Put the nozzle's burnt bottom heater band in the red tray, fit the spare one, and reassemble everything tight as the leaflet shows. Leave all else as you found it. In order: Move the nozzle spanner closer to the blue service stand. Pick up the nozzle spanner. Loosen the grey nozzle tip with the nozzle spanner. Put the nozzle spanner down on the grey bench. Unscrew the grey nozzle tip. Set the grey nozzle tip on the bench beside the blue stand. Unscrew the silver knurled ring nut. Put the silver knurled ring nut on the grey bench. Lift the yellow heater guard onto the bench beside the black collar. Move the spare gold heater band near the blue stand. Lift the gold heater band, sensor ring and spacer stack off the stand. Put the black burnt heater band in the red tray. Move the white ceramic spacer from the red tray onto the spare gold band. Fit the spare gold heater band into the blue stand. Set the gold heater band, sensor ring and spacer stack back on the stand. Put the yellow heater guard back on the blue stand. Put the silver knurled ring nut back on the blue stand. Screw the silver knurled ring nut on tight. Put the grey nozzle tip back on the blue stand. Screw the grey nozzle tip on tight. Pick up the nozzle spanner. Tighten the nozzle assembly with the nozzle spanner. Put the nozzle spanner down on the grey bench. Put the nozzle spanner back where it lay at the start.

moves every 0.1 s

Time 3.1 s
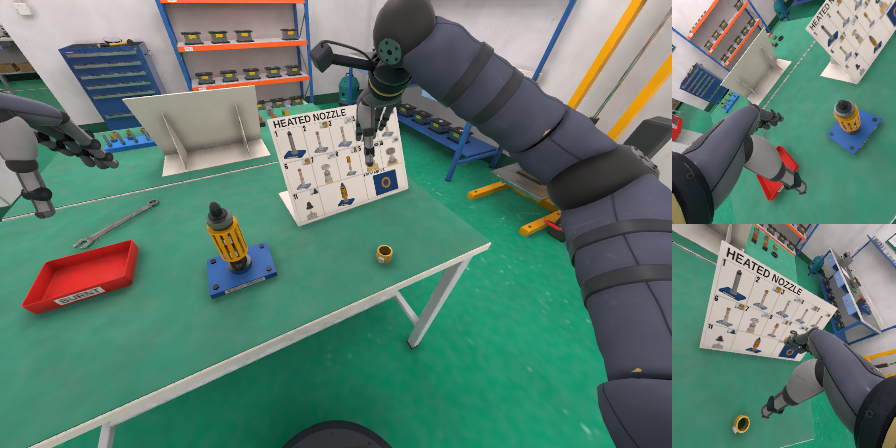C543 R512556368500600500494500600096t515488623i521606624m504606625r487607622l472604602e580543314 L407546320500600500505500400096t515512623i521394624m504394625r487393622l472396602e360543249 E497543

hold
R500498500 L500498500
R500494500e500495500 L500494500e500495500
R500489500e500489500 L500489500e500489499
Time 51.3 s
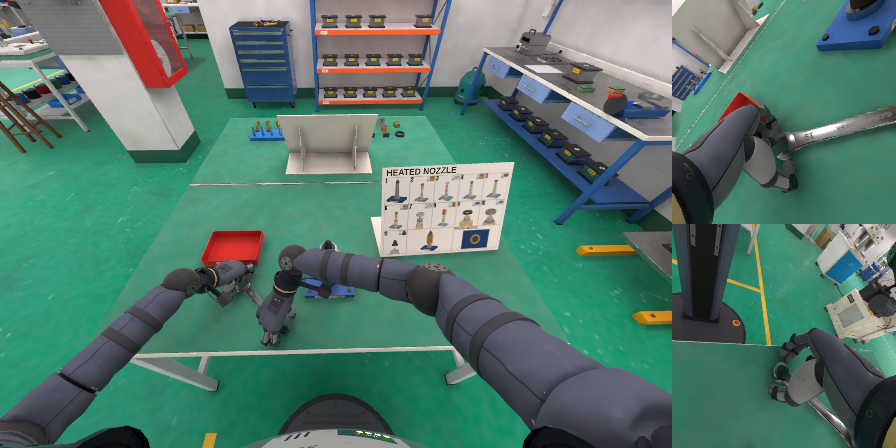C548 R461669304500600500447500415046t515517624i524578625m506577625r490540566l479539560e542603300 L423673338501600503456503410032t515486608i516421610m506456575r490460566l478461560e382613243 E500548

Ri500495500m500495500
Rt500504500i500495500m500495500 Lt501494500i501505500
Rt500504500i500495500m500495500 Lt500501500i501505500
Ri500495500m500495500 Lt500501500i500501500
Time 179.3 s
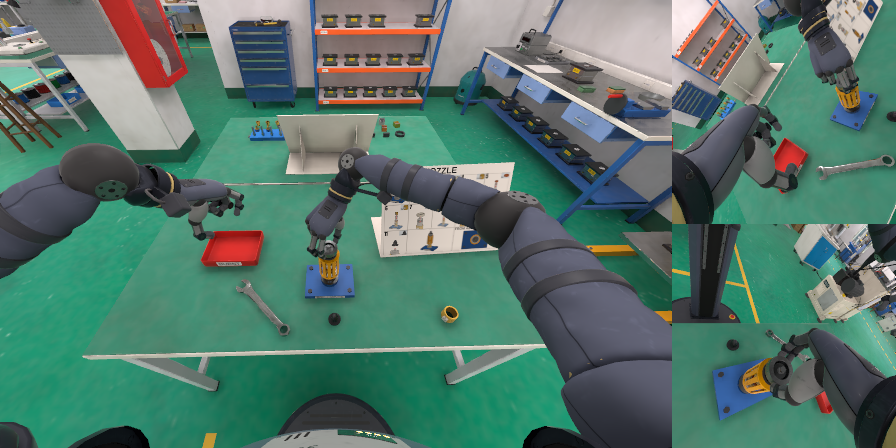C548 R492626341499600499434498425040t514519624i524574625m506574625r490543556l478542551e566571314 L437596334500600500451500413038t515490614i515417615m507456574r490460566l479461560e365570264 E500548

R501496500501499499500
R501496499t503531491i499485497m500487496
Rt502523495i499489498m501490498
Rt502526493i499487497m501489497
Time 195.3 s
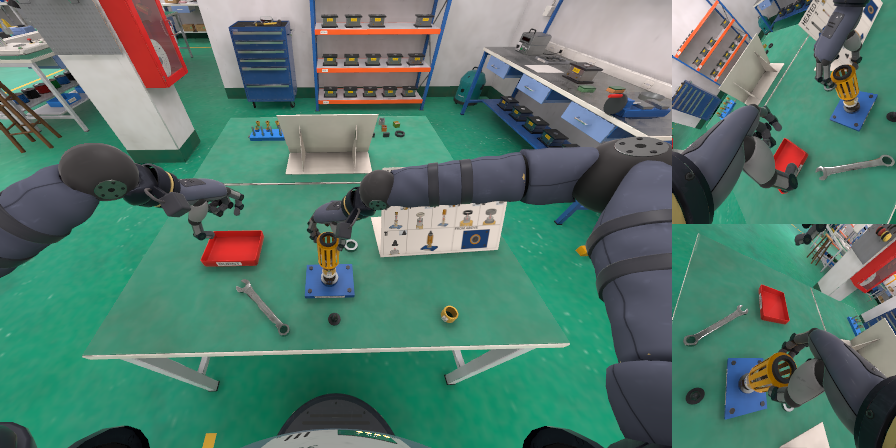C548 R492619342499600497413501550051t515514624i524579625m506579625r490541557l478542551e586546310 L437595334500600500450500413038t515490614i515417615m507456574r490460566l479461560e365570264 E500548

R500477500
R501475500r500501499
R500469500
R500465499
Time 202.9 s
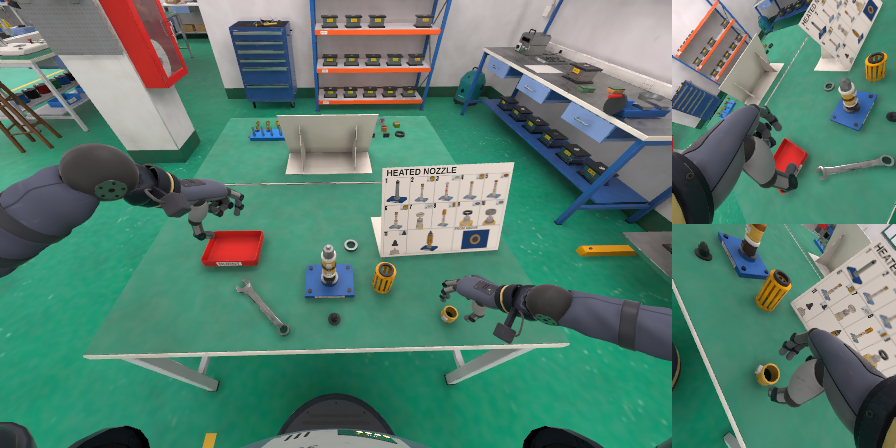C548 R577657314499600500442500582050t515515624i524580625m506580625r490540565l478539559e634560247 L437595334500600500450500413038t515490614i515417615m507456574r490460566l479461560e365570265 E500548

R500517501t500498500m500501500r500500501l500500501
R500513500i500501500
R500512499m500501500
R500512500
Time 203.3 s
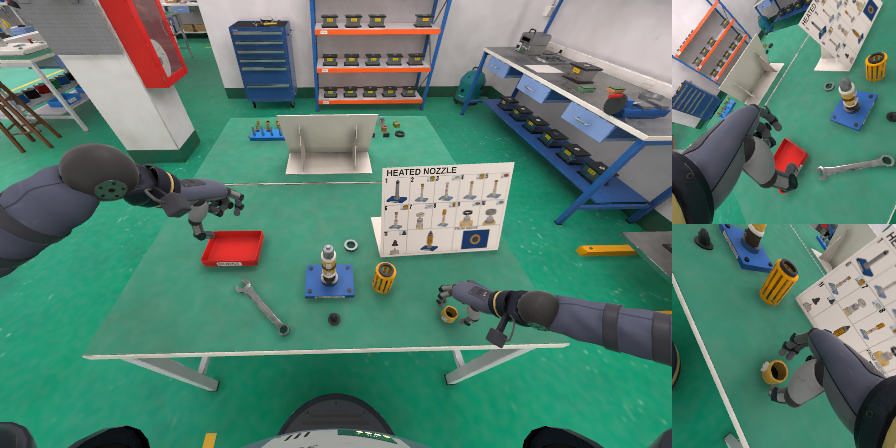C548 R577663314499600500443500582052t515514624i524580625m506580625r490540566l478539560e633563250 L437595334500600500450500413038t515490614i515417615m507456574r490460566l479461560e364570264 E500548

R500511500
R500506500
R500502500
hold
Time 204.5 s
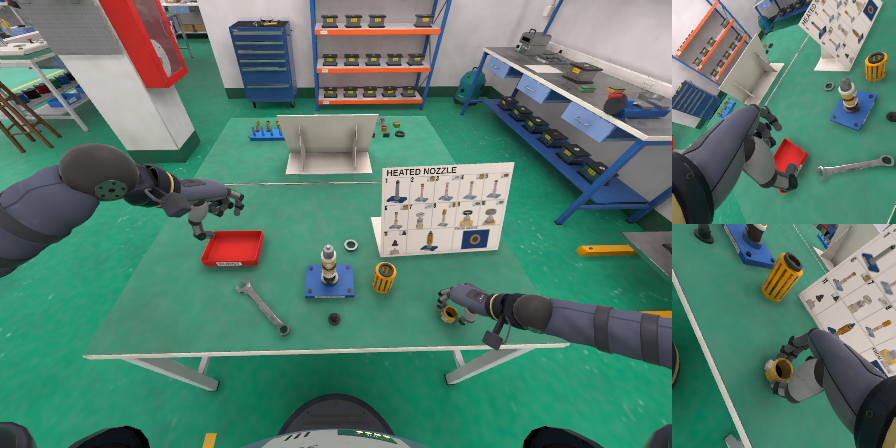C548 R577666314499600500443500582031t515524624i524569626m507570625r490540564l479539558e633565251 L437595334500600500450500413038t515490614i515417615m507456574r490460566l479461560e364570264 E500548

Rt501520494i499488497m499489496r500500497
R500497500t501519495r500500497l501500497
R500493500t501513497i499491498m500492498r500500497
R500487500i499492498r500500497l500500498
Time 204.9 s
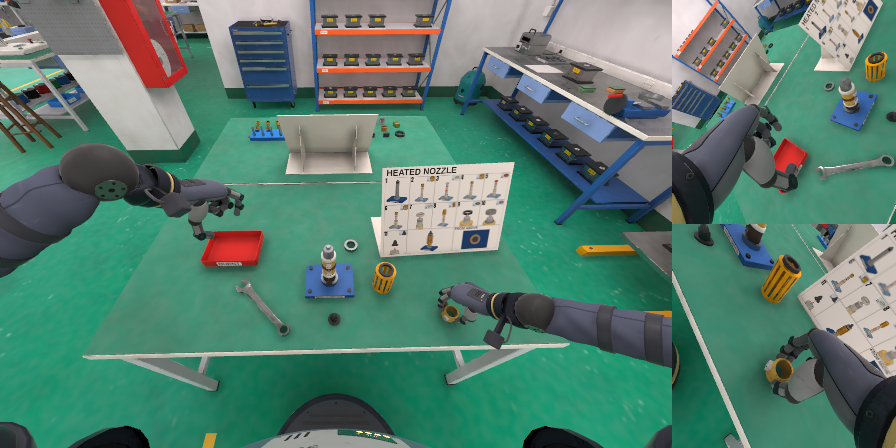C548 R577664314499600500442500582031t515523624i524569625m506569625r490540561l479539555e633564251 L437595334500600500450500413038t515490614i515417615m507456574r490460566l479461560e364570264 E500548

R500483500t501514497r500500497l500500498
R500487499t501515496l500500498
Rt502517496i498491498m500491497r500501498l500501498
Rt502520495i498490498m500490497
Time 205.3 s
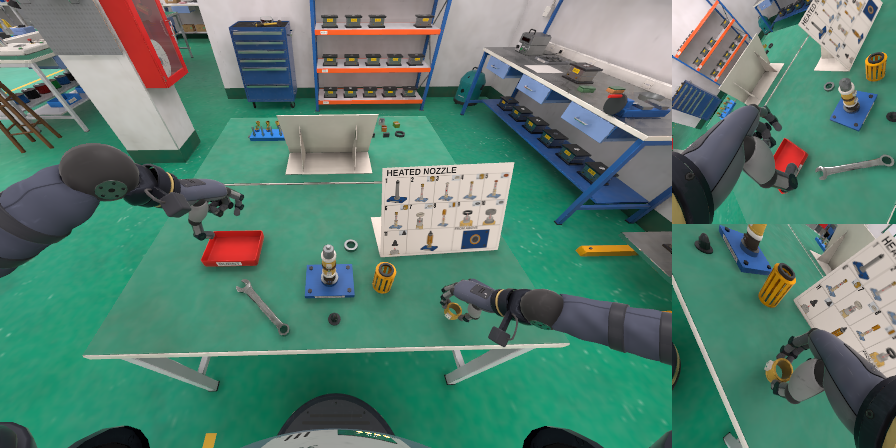C548 R577660313500600500443500582031t515523624i524569625m506569625r491540558l479540552e634562248 L437595334500600500450500413038t515490614i515417615m507456574r490460566l479461560e365570265 E500548

Rl500501499
Rr499501499l500501499
Ri499490497
hold
Rr500502499l500501499
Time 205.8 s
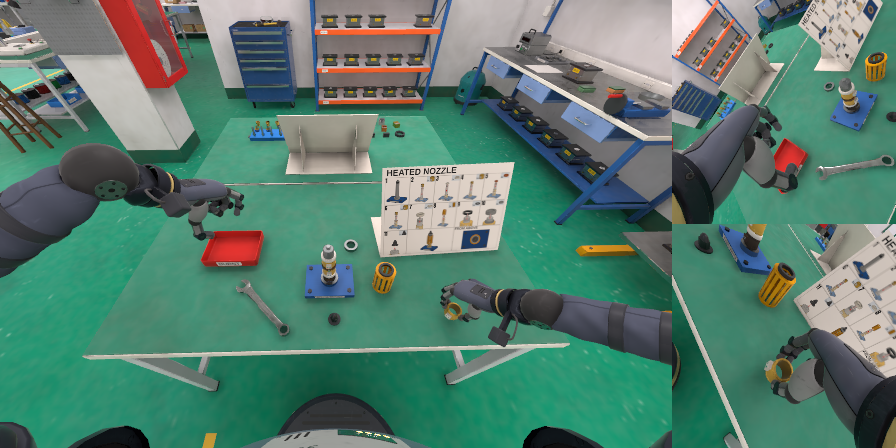C548 R577660313499600500443500582031t515523624i524568625m506569625r490541557l478541552e634562248 L437595334500600500450500413038t515490614i515417615m507456574r490460566l479461560e365570264 E500548

R500500501e500505495
Re500507494
R500500499
Re500504495
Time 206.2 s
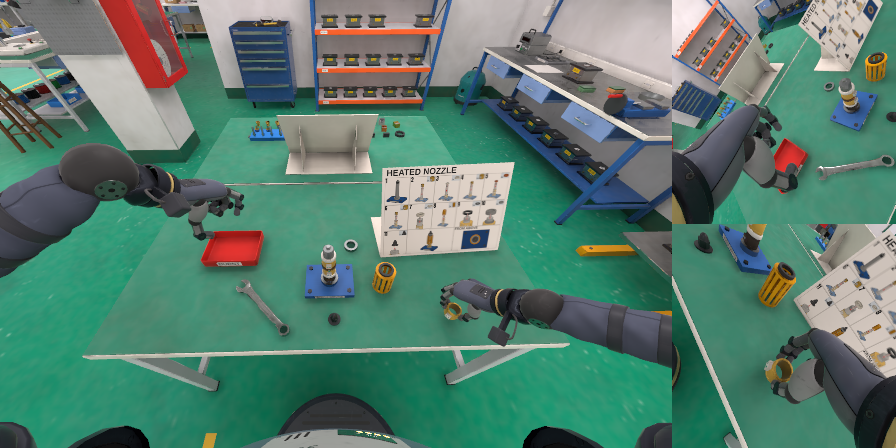C548 R577660314500600500442500582031t515523624i524568625m506569625r490543556l478542551e634564247 L437595334500600500450500413038t515490614i515417615m507456574r490460566l479461560e364570264 E500548

hold
Re500506494
hold
Re500507493
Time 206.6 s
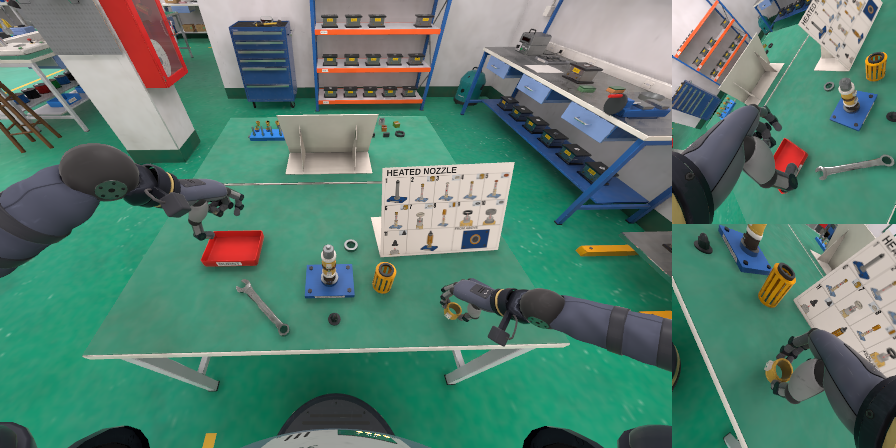C548 R577660313499600500443500582031t515523624i524568625m506569625r490543556l478542551e634566245 L437595334500600500451500413038t515490614i515417615m507456574r490460566l479461560e365570264 E500548

hold
Re500507492
hold
Re499508493
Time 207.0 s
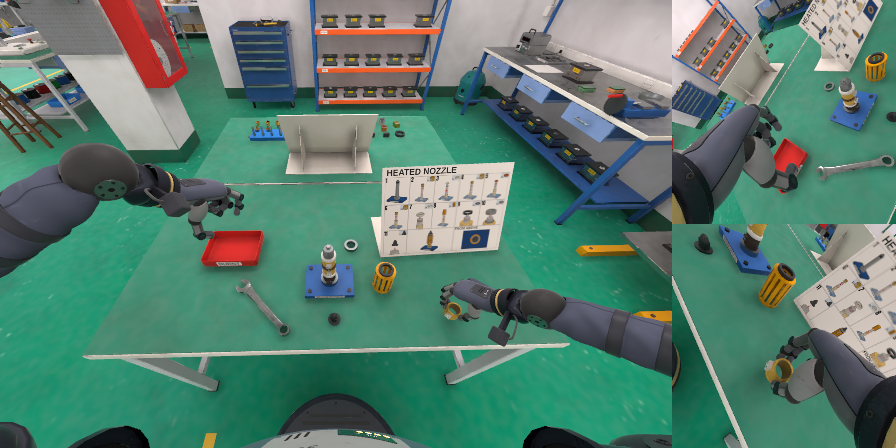C548 R577660313499600500443500582031t515523624i524568625m506569625r490543556l478542551e634568242 L437595334500600500450500413038t515490614i515417615m507456574r490460566l479461560e365570264 E500548

hold
Re499509492
Re498512490
Re498512489
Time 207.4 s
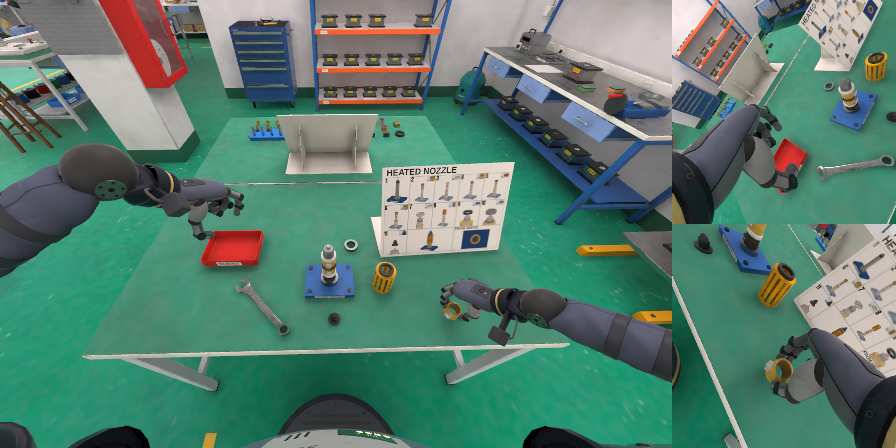C548 R577660313499600500443500582031t515523624i524568625m506569625r490543556l478542551e633572239 L437595334500600500450500413038t515490614i515417615m507456574r490460566l479461560e364570264 E500548

Re497513489
Re496516488
Re495518486
Re493522484
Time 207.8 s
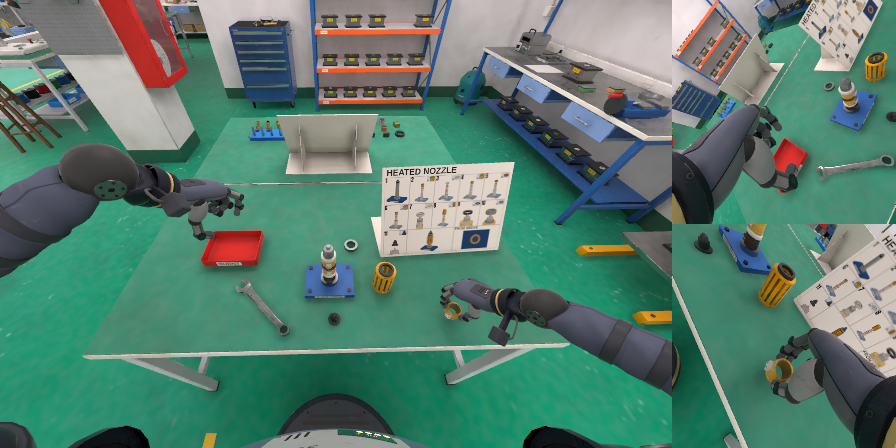C548 R577660314499600500443500582031t515523624i524568625m506569625r490543556l478542551e631579234 L437595334500600500450500413038t515490614i515417615m507456574r490460566l479461560e364570264 E500548

Re490526482
Re486530481
Re483533480
Re479535481
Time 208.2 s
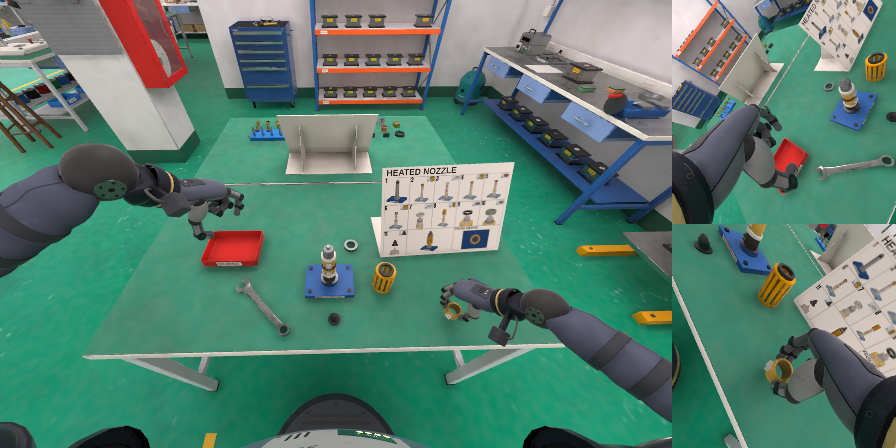C548 R577660314499600500443500582031t515523624i524568625m506569625r490543556l478542551e626591226 L437595334500600500450500413038t515490614i515417615m507456574r490460566l479461560e364570264 E500548

Re476537482
Re479529487
hold
hold
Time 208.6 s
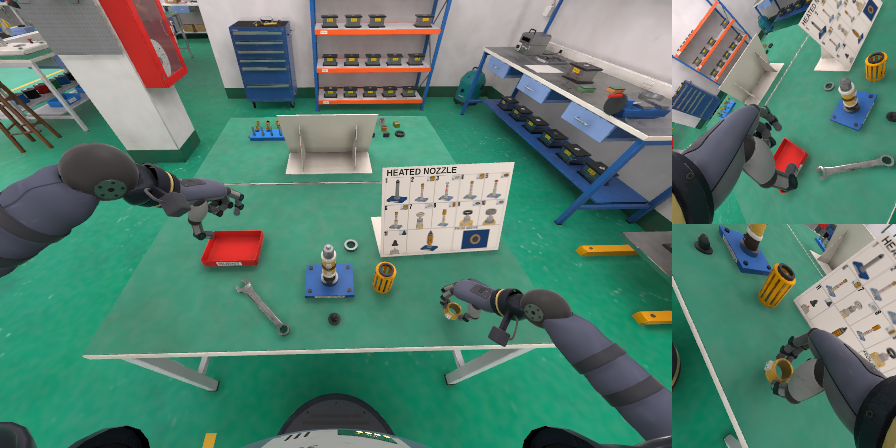C548 R577660314499600500443500582031t515523624i524568625m506569625r490543556l478542551e618602221 L437595334500600500451500413038t515490614i515417615m507456574r490460566l479461560e365570265 E500548

hold
R500485500
R500470500
R500457500500499500500
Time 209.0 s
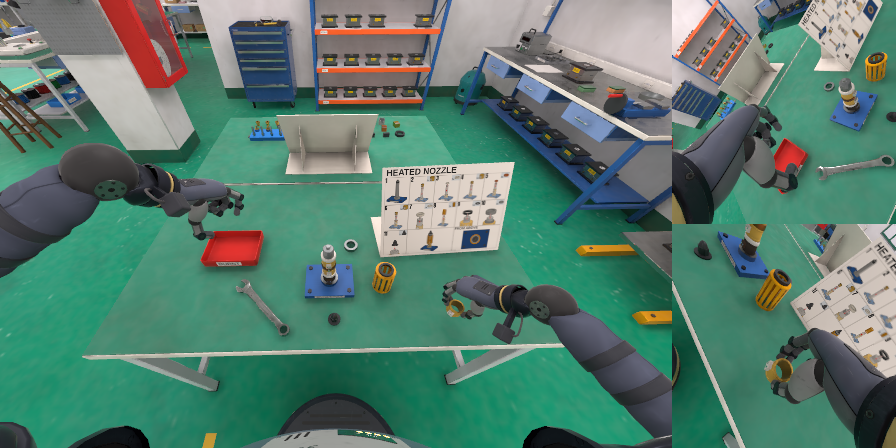C548 R577654314500600500443500582031t515523624i524568625m506569625r490543556l478542551e620600221 L437595334500600500450500413038t515490614i515417615m507456574r490460566l479461560e364570264 E500548

R500450500e513481504
R499446500500499500500
R497447500500498500500t503521494m499490496
R491453502
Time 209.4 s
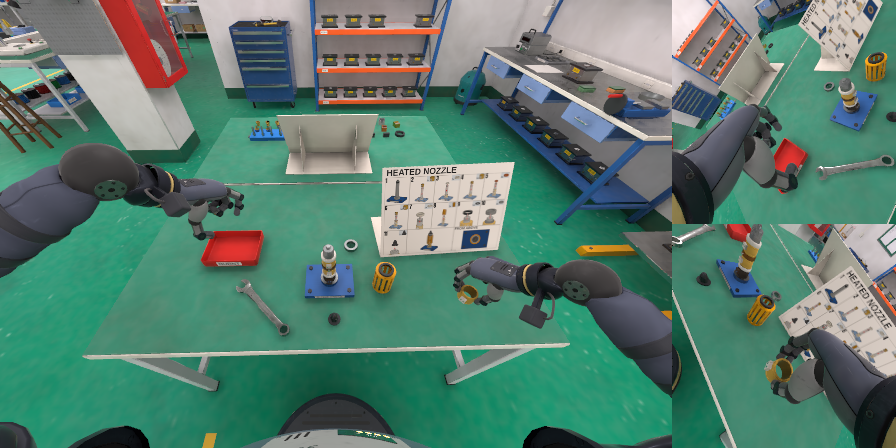C548 R577632314500600501441499581031t515523624i524568625m506569625r490543556l478542551e625591223 L437595334500600500450500413038t515490614i515417615m507456574r490460566l479461560e364570264 E500548

R483462505500498500500
R470476508499497500500
R460487510499496500500e502498540
R453494511500496500500e489520543
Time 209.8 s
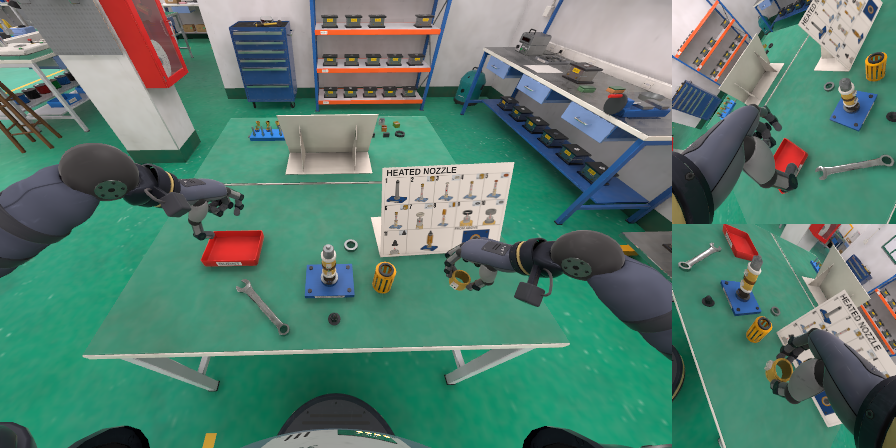C548 R565621317500600500438500578030t516523624i524568625m506569625r490543556l478542551e628586236 L437595334500600500451500413038t515490614i515417615m507456574r490460566l479461560e364570265 E500548

R449498512501496501500e477536545
R447499513501496501500
R446499513500495501500
R445499513500495500500
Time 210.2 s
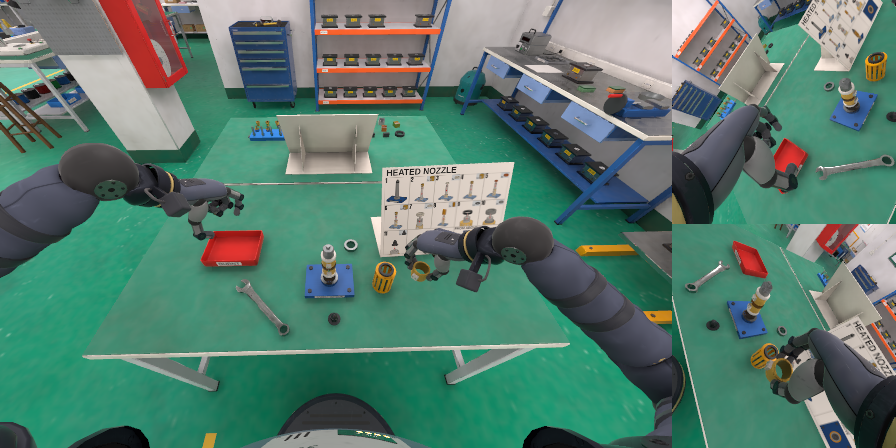C548 R543620322500600500433500574030t516524624i524568625m506569625r490543556l478542551e616601257 L437595334500600500451500413038t515490614i515417615m507456574r490460566l479461560e364570265 E500548

R445499513500496500500t501520495
R446499513501496501500
R447499513501496501500
R446500512500495500500
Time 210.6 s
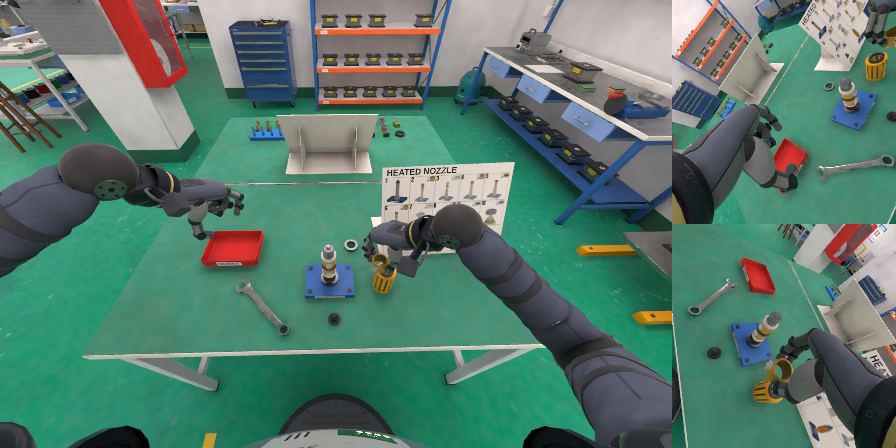C548 R520620328499600500428500570030t515523624i524568625m506569625r490543556l478542551e598610275 L437595334500600500451500413038t515490614i515417615m507456574r490460566l479461560e365570264 E500548

R446499512500495500500
R446499513500496500500
R446500513501496501500
R446500512501496501500
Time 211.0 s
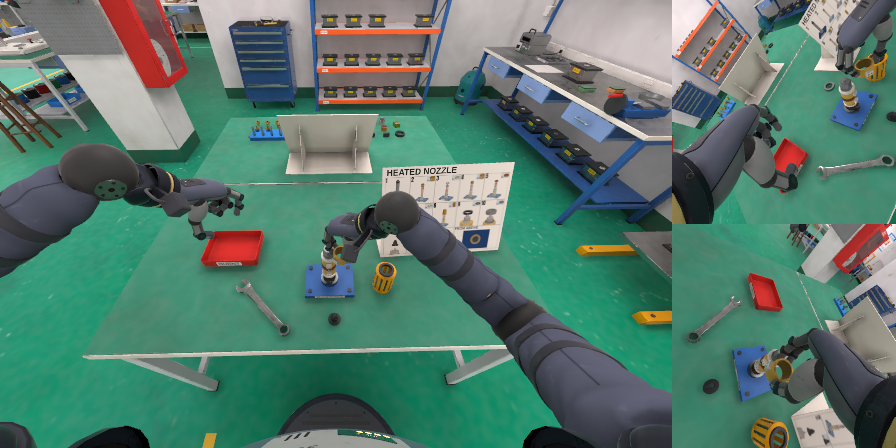C548 R497620333500600500424500565030t515523624i524568625m506569625r490543556l478542551e578611288 L437595334500600500451500413038t515490614i515417615m507456574r490460566l479461560e365570264 E500548

R447499512500495501500
R447499513500495501500
R447500513501496501500
R448502512501496500500
